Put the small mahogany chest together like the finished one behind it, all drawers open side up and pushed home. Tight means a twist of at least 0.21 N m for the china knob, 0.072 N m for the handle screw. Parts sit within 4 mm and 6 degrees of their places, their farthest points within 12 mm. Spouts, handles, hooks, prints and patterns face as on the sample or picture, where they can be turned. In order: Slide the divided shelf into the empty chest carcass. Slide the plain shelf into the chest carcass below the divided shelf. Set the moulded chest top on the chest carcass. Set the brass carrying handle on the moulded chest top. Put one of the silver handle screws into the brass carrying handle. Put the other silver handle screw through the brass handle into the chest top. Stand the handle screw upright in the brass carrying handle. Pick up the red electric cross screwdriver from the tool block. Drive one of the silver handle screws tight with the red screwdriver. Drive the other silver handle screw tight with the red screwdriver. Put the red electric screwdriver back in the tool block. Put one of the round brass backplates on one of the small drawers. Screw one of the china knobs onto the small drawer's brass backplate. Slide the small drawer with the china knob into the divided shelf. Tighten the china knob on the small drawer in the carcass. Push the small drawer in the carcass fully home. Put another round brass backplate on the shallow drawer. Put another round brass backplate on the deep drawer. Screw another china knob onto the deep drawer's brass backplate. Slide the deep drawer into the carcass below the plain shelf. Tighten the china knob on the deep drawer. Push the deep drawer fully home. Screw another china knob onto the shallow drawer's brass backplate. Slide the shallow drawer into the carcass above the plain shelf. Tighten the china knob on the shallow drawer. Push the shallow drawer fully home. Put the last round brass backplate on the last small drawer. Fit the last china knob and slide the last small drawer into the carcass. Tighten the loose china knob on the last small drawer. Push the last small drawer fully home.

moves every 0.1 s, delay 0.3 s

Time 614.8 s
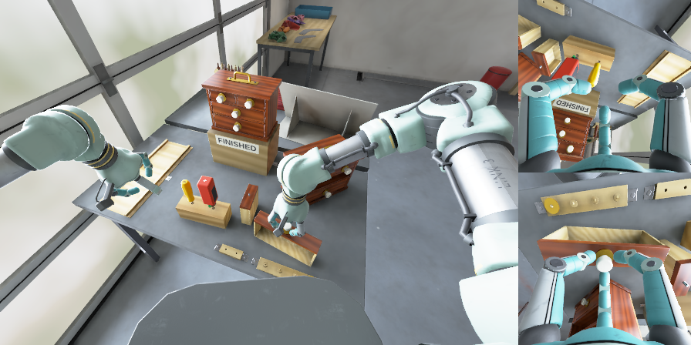C547 R521647328500600500430500571032t500476647i520512647m479512647e581551324 L424613339512595529415525454043t500530632i526486632m475485632e367572275 E496547

R501499499500431500500
R501499499500431500500
R501499499500430500500
R500499499501430501500
R501499499501430500500
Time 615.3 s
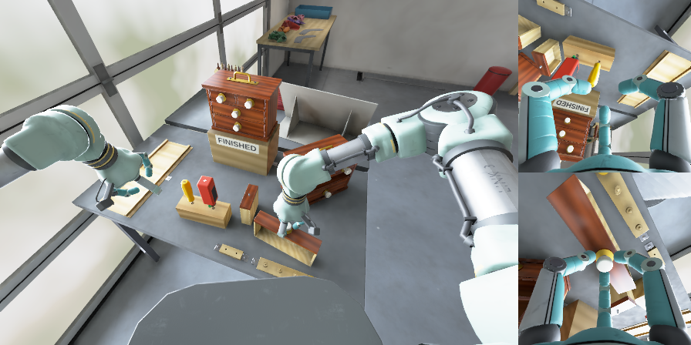C547 R521647328500600500402500479032t500476647i520512647m479512647e583555323 L424613339512595529415525454043t500530632i526486632m475485632e367572275 E496547

R501499499501430500500
R501498499500430500500
R501499498500431500500
R501499499500431500500
R501499499501431500500
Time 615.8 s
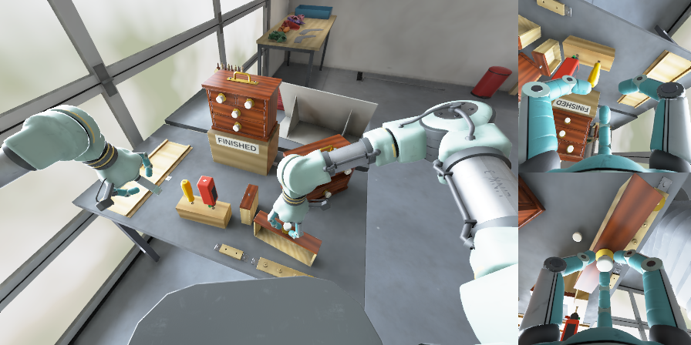C547 R521647328500600500476500403032t500476647i520512647m479512647e585559322 L424613339512595529415525454043t500530632i526486632m475485632e367572275 E496547

R501499499500430500500
R501499499500430500500
R501499499500430500500
R501499499500430500500
R501499498500430500500
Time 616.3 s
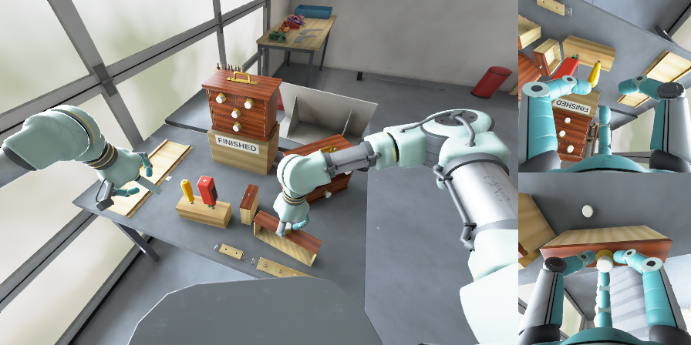C547 R521647328500600500561500421032t500476647i520512647m479512647e586562322 L424613339512595529415525454043t500530632i526486632m475485632e367572275 E496547

R501499499501443500500
R501499499500464500500
hold
hold
hold
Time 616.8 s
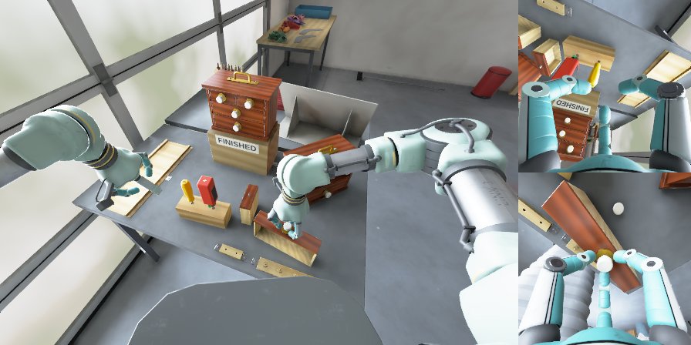C547 R521647328500600500600500503032t500476647i520512647m479512647e588565321 L424613339512595529415525454043t500530632i526486632m475485632e367572275 E496547

hold
R500498498t500506500i496497500m505497500
R501497498
Rt500506500i495497500m505497500
Rt500505500i495497500m505497500
Rt500502499i498499499m502499499
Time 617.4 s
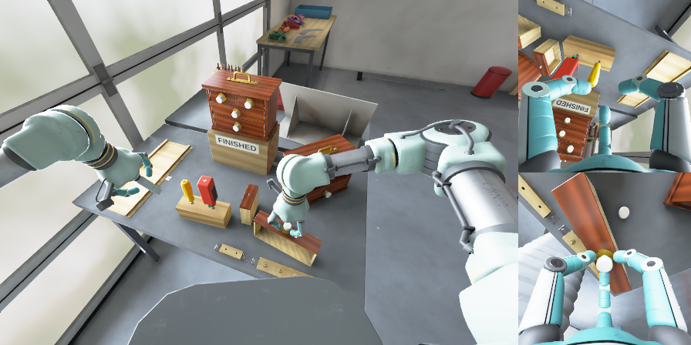C547 R521647328500600500599500511027t500479647i519511647m481511647e587565321 L424613339512595529415525454043t500530632i526486632m475485632e367572275 E496547

Rt500514493i484491490m516491490
R501500499t500523486i472484480m528484480
R500500499501504501500t500524485i471483478m529483478
R500500499501522501500
R501500499500544501500t500524485i469482476m530482476
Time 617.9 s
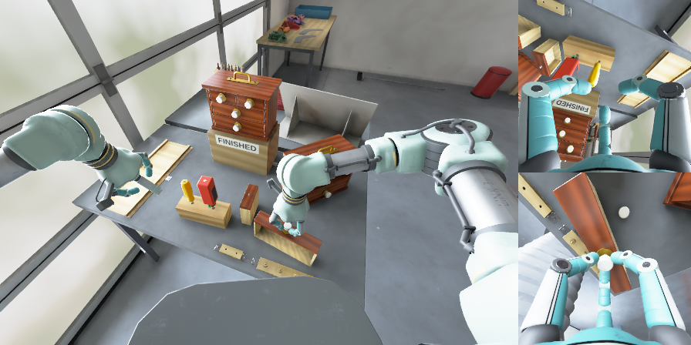C547 R521647328500600500599500511018t500483647i516509646m485509646e588565321 L424613339512595529415525454043t500530632i526486632m475485632e367572275 E496547

R501500499500561500500t500526484i468481475m532481475
R501501499499567500500t500527483i467481474m532481474
R501501499500569500500
R501501499500570500500
R501501498500570500500
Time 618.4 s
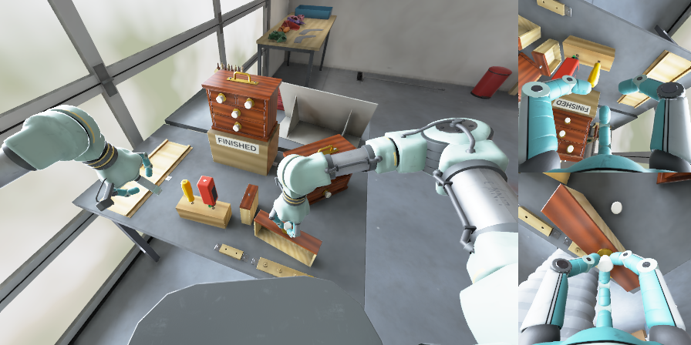C547 R521647328500600500593500463017t500485646i515509646m486508646e587564321 L424613339512595529415525454043t500530632i526486632m475485632e367572275 E496547

R501501498500570500500
R501501498500569501500
R501501498500570501500
R501501498499570501500
R501501498499570500500
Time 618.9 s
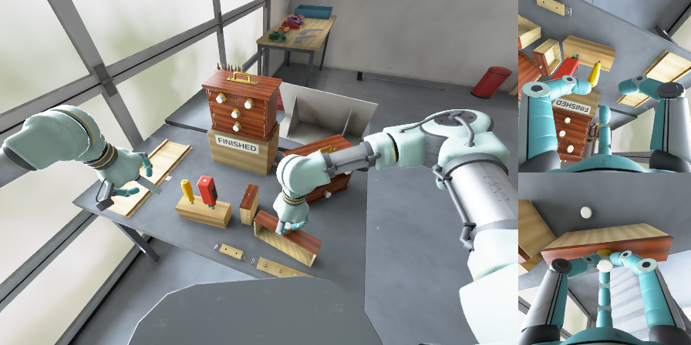C547 R521647328500600501509501400017t500485646i515509646m486508646e586560322 L424613340512595529415525454043t500530632i526486632m475485632e368572275 E496547

R501501499499569500500
R501501499500569500500
R501501499500570500500
R501501498500570500500
R500501498500570501500
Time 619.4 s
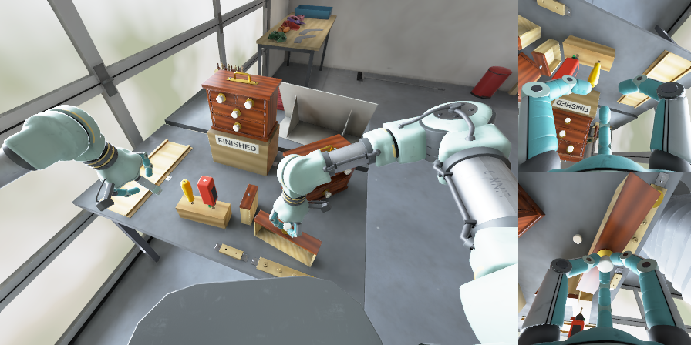C547 R521647328500600500427500432017t500485646i515509646m486508646e584557323 L424613340512595529415525454043t500530632i526486632m475485632e367572275 E496547

R500501498500570501500
R500501498500570501500
R501501499499570500500
R501501499499569500500
R501501499500569500500
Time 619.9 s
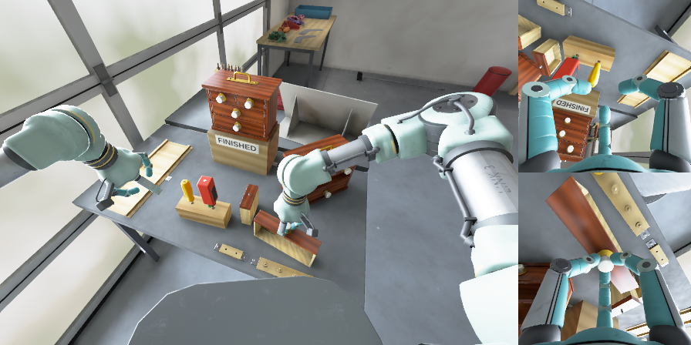C547 R521648328500600500403499525017t500485646i515509646m486508646e583553324 L424613340512595529415525454043t500530632i526486632m475485632e367572275 E496547

R501501499500570500500
R501501499500570500500
R501501499500570500500
R501501500500570500500
R501501500500570500500
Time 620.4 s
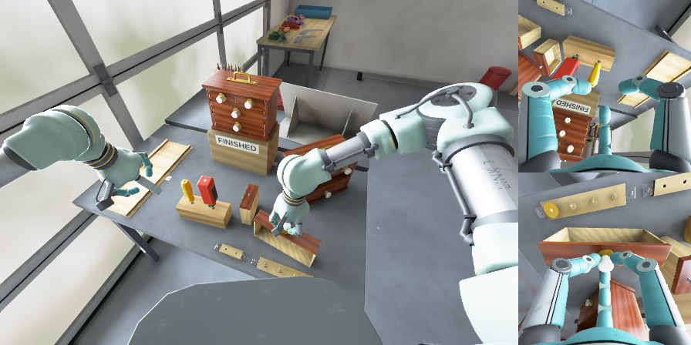C547 R521648328500600500469500595017t500485646i515509646m486508646e580550324 L424613340512595529415525454043t500530632i526486632m475485632e368572275 E496547

R501501500500566500500
R501500499500547500500
R501499499500526500500
hold
hold
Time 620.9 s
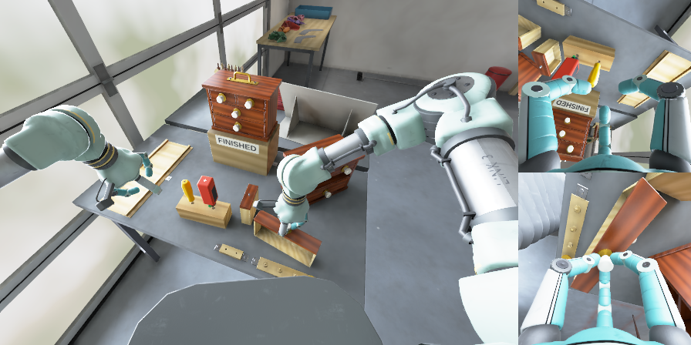C547 R521648328500600500567500574017t500485646i515509646m486508646e578547325 L424613340512595529415525454043t500530632i526486632m475485632e368572275 E496547

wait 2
Rt500514493i481489489m518490489
Rt500499500i499500500m501500500
Rt500499500i501501500m499501500
Rt500498500i502501500m498501500
Rt500497500i503502500m498502500
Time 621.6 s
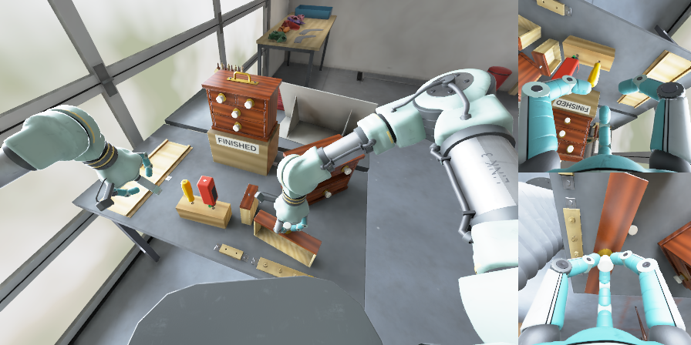C547 R521647328500600500573500568019t500483646i516509646m485509646e578546325 L424613339513595529415525454043t500530632i526486632m475485632e368572275 E496547

Rt500495500i503502500m496502500
Rt500495500i503502500
Rt500497500
Ri501500500
hold
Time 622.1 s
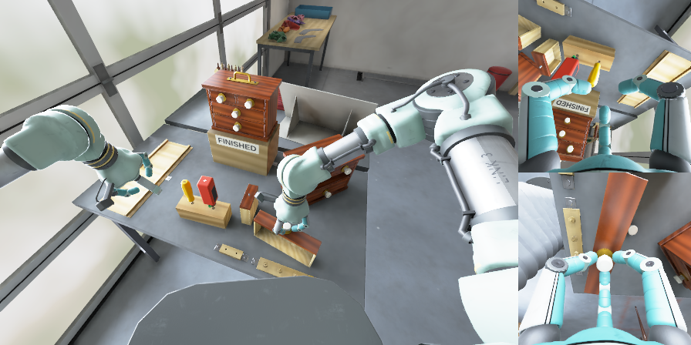C547 R521648328500600500573500568030t500477646i520512646m480511646e578546324 L424613339512595529415525454043t500530632i526486632m475485632e368572275 E496547

hold
R501498499
R501498499501488500500
R501498499501466500500
R501498499500446500500
R501499499500435500500
R502499499500432500500
R502499499500431500500
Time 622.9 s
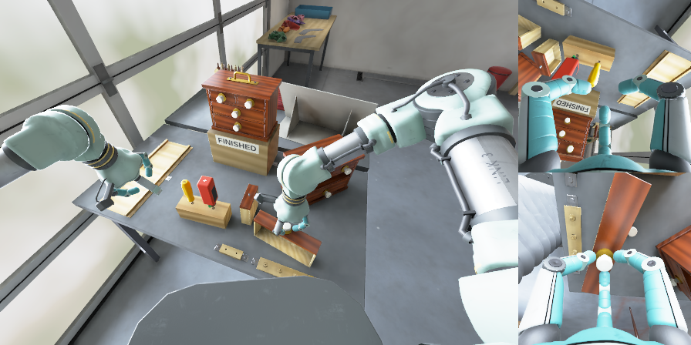C547 R521647328500600501557500582031t500476646i521512646m480512646e578547324 L424613339512595529415525454043t500530632i526486632m475485632e368572275 E496547

R501499499500430500500
R501499499500430500500
R501499499501430500500
R501499499501431500500
R501499498500431500500
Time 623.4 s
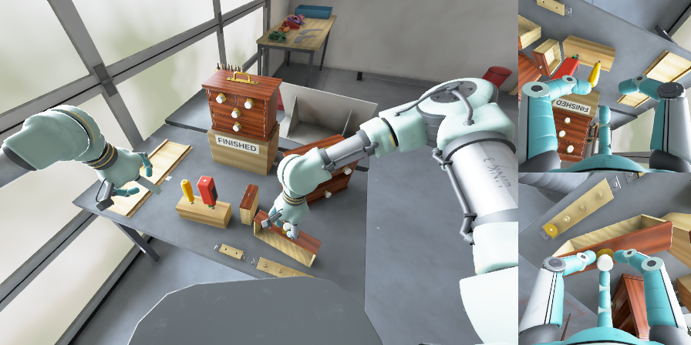C547 R521647328500600500463500593031t500476646i521512646m480512646e581550324 L424613339512595529415525454043t500530632i526486632m475485632e367572275 E496547

R501499499500431500500
R501499499500430500500
R501499499501430500500
R501499498501430500500
R501499499501430500500
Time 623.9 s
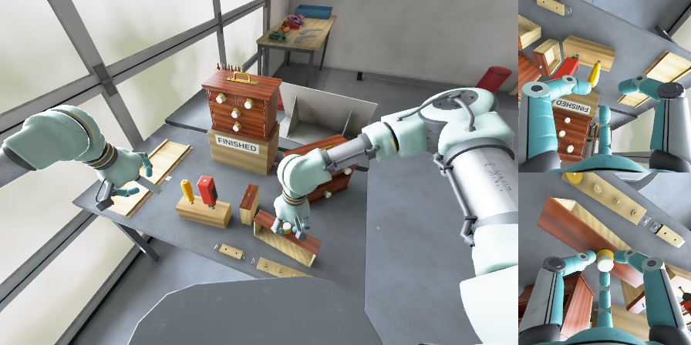C547 R521647328499600500400499509031t500476646i521512646m480512646e583554323 L424613339512595529415525454043t500530632i526486632m475485632e367572275 E496547

R500499499500431500500
R501499499500431499500
R501499499501431500500
R501499499501430500500
R501499499501430500500
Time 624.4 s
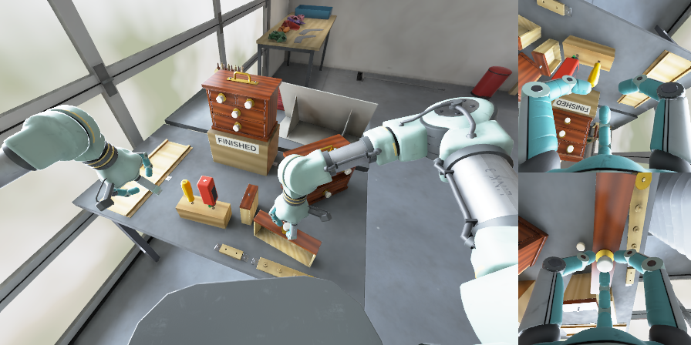C547 R521647328499600500431500427031t500476646i521512646m480512646e585557323 L424613339512595529415525454043t500530632i526486632m475485632e367572275 E496547

R501498499501430500500
R501499499500430500500
R501499498500431500500
R501499498500431500500
R501499499501431500500
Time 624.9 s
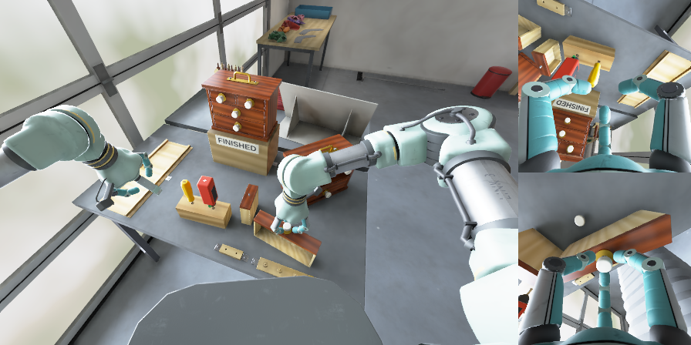C547 R521647328499600500525501403031t500476646i521512646m480512646e586561322 L424613339512595529415525454043t500530632i526486632m475485632e367572275 E496547

R501499499501430500500
R501499499501430500500
R501498499501442500500
R501499499500464500500
hold
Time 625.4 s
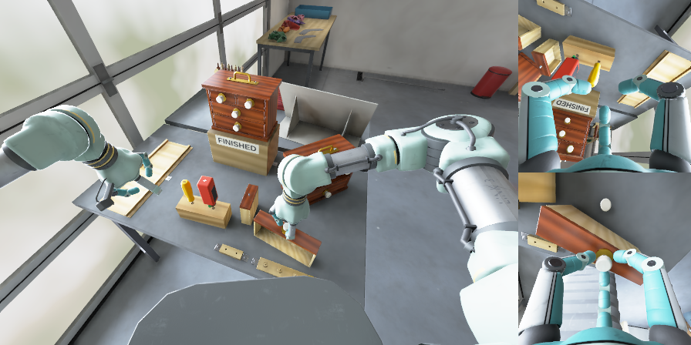C547 R521647328500600500595501469031t500476646i521512646m480512646e588564321 L424613339512595529415525454043t500530632i526486632m475485632e367572275 E496547

hold
hold
hold
R500498499t500508500i493496500m504498500
R499498499t500509500i491495500
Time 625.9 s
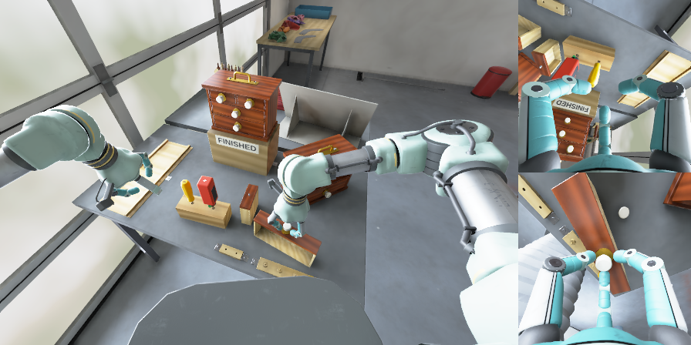C547 R521647328500600500599500510031t500476646i521512646m480512646e588565321 L424613339512595529415525454043t500530632i526486632m475485632e367572275 E496547

Rt500505500i496498500
Rt500498500m504498500
Rt500506497i491494495m508495496
Rt500519491i477486486m521487487
Rt500524487i471483480m527485481
R501499499500503500500i472484480
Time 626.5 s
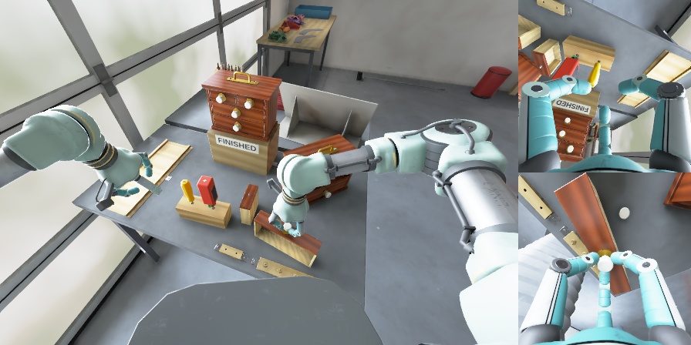C547 R521647328500600500599500510022t500481647i516509647m483510647e587565321 L424613339512595529415525454043t500530632i526486632m475485632e367572275 E496547

R501500499500522500500t500521488i473485481
R501500499500544500500t500520489i474485482m525486483
R501501499500561500500i474486482
R501501499500567500500
R501501499500569500500t500521488i473485481m526485482
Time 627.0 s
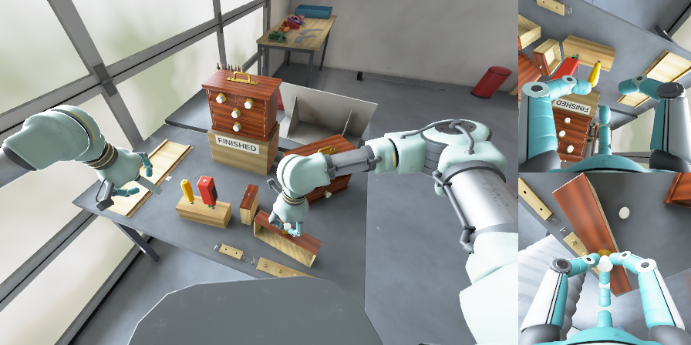C547 R521647328500600500600500498017t500484646i514508646m485509646e587565321 L424613339512595529415525454043t500530632i526486632m475485632e367572275 E496547

R501501499500569500500t500523486i470483477m528483479
R501501498500570501500t500526484i467482474m531482476
R501501498500570501500t500527483i466481472m532481474
R500501498500570501500i465481471m533480473
R500501499499570500500
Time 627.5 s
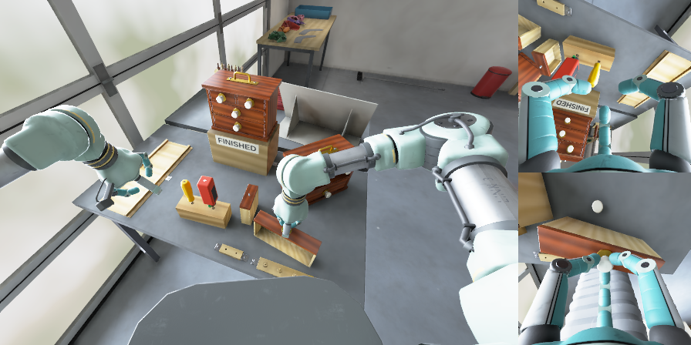C547 R521647328500600500556500417017t500485646i514508646m485509645e586561322 L424613340512595529415525454043t500530632i526486632m475485632e367572275 E496547

R500501499499569500500
R500501499499569501500
R501501499500569501500
R501501499500570501500
R501501499500570500500
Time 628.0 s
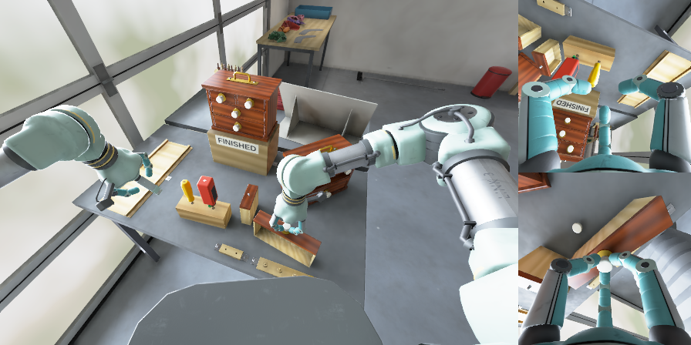C547 R521648328500600500460500409017t500485645i514508646m485509645e584558323 L424613340512595529415525454043t500530632i526486632m475485632e367572275 E496547

R501501499500570500500
R501501499500570500500
R501501499500570500500
R501501499500570501500
R501501500500569501500
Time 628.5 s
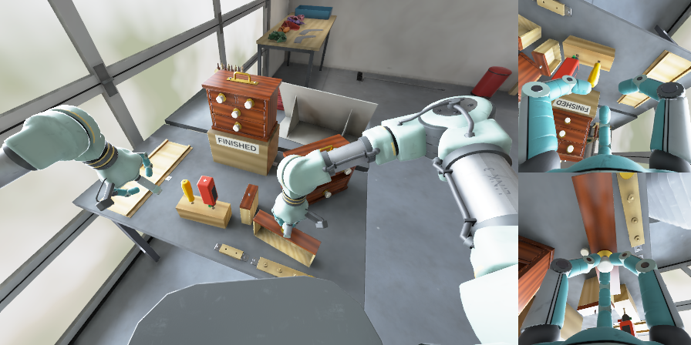C547 R521648328500600501401500485017t500485645i514508646m485509645e583555324 L424613340512595529415525454043t500530632i526486632m475485632e368572275 E496547

R501501499500569501500
R501501500499569500500i464482471
R501501499499570500500
R502501500500570500500
R502502499500570500500
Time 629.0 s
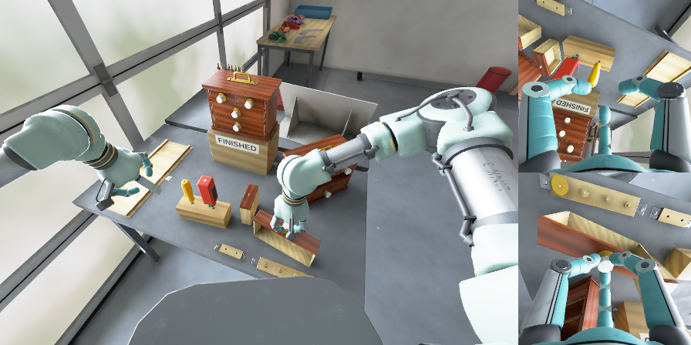C547 R521648328499600501434499575017t500485645i514508646m485509645e581552324 L424613340512595529415525454043t500530632i526486632m475485632e368572275 E496547

R502502499500570500500
R502502499500570500500
R503501499500566500500e497498501
R502501499500547500500
R503500499500526500500
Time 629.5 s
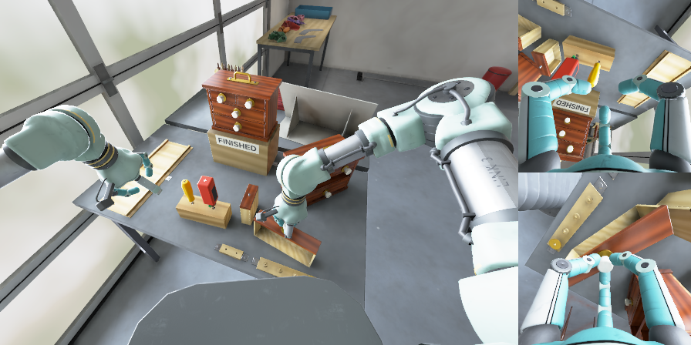C547 R521648328500600500538500592017t500485645i514508646m485509645e579548325 L424613340513595529415525454043t500530632i526486632m475485632e368572275 E496547

hold
hold
R501500498
hold
hold
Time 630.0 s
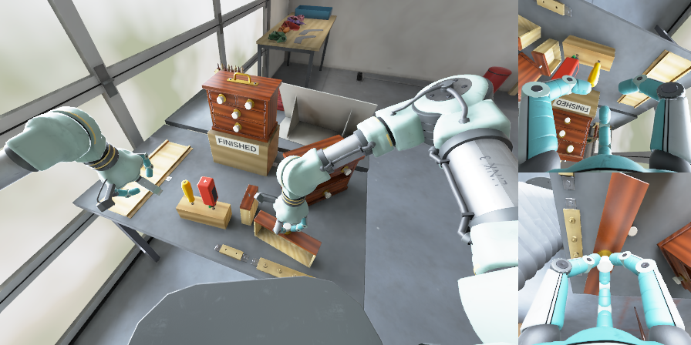C547 R521648328500600500573500568017t500485645i514508646m485509645e578548324 L424613340512595529415525454043t500530632i526486632m475485632e368572275 E496547

Rt500521488i471486480m527485482
Rt500508497i489495495m510494496
Rt500499500i501500500m499500500
Rt500498500i502501500m499501500
Rt500497499i502501499m498501499
Rt500496500i502502500m497502500
Rt500497500i502501500
Ri502501500m499501500
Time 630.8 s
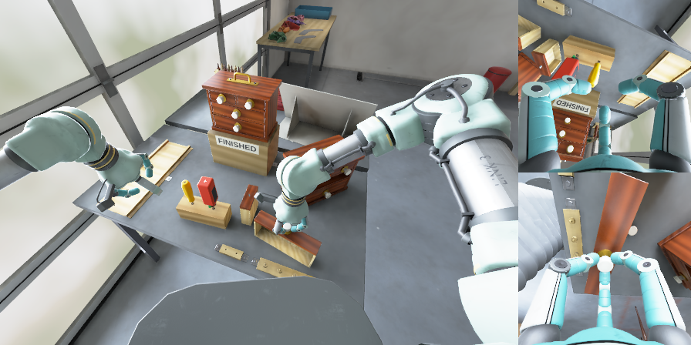C547 R521648328500600500573500568022t500482646i517510646m483511646e578548325 L424613339512595529415525454043t500530632i526486632m475485632e368572275 E496547

Rt500498500i502501500
R501498499i502501500m499500500
R501497499500496500500t500498501
R501497499500477500500t500498501m499500501
R501498499500456500500
R501499499500439500500
R501499499500433500500i501500500
